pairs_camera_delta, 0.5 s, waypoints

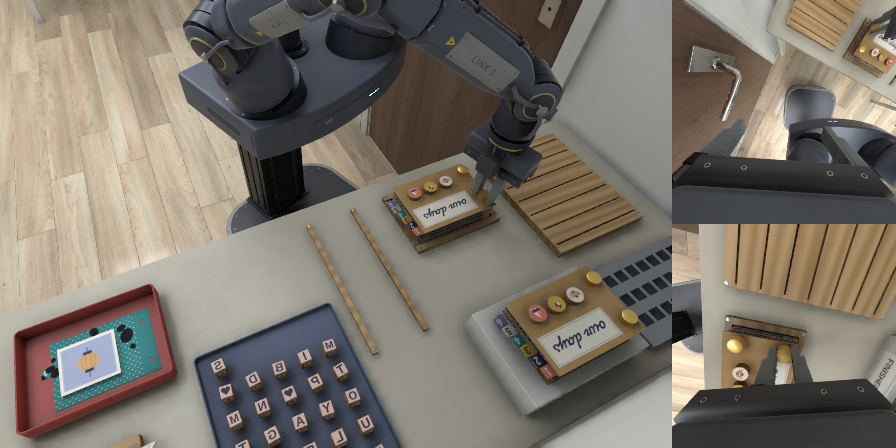R 273 -59 795, 0 59 81, 66 60 -44, 20. L 299 -526 775, -1 59 81, -70 57 -43, 110. Base. Camera 668, 1 -59 -81

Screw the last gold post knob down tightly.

R: position x=+0 y=+0 z=+1 rotation rx=-0.6 ry=+41.2 rz=+56.6 grip=-8 | L: position x=+0 y=+0 z=+0 rotation rx=+0.0 ry=+0.1 rz=+0.0 | base forward=+0 left=+0 turn_left=+0.0
